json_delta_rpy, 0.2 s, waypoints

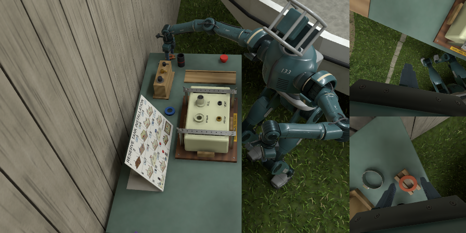R 310 -757 25, 0 0 -100, -82 -57 0, 66. L 491 331 291, 0 0 -100, -51 -86 0, 0. Base. Camera 1167 837 1593, -29 -56 -78, -84 54 -8

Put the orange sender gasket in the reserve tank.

{"right": {"position": {"x": -0.1, "y": 0.0, "z": 0.1}, "grip": 0.39}, "left": {"position": {"x": 0.1, "y": 0.3, "z": -0.2}}}
